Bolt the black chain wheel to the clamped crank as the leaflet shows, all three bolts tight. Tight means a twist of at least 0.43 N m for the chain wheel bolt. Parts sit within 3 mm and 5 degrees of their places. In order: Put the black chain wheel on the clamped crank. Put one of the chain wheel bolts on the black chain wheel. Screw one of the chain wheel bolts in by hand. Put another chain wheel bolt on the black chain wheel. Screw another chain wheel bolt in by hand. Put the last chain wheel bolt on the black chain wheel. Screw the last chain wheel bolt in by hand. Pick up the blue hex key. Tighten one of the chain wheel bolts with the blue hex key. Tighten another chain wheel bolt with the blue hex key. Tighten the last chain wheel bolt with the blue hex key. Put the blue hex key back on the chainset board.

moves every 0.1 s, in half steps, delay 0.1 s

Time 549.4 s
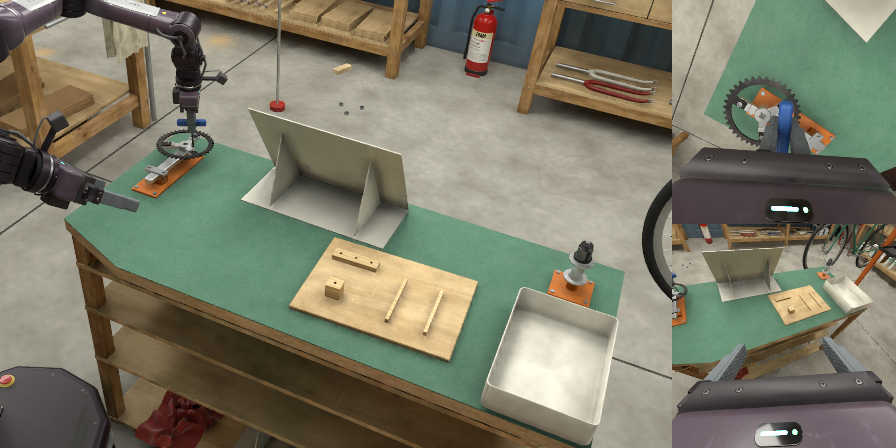C537 R420684500566559546568480429110e329677420 L418753680502600500511500401015e346664677

L520448465507492484500
L539456441510492474500
L551480424512492468500e498494499
L558502419511490465500
L555510426507492470500
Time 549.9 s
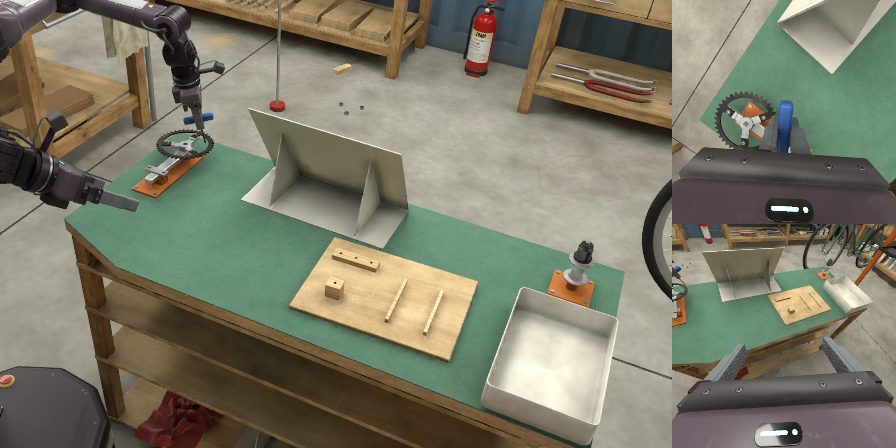C537 R420684500566559546568480429110e329676420 L429746664525596510520505402015e343663678

L547510440505494478500
L534508458503496488500
L523504473501498494500
L511500485
hold
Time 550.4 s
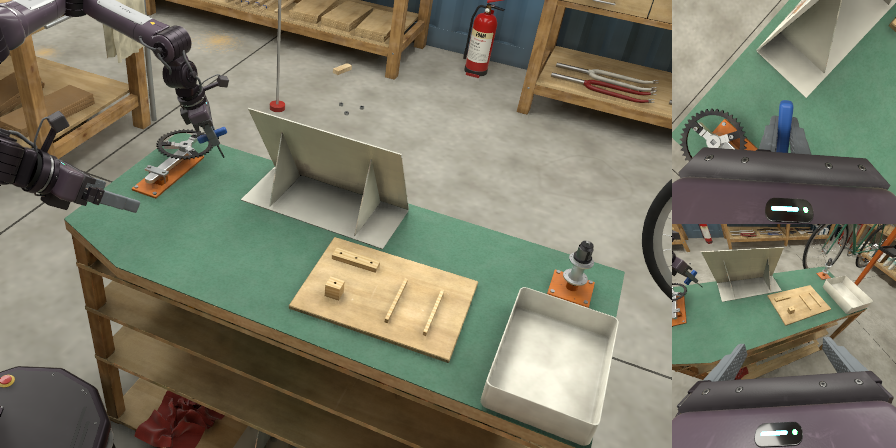C537 R420684500566559546568480429110e330677420 L438749653535593514524505403015e350663675

hold
L497498501500498500500
hold
hold
hold
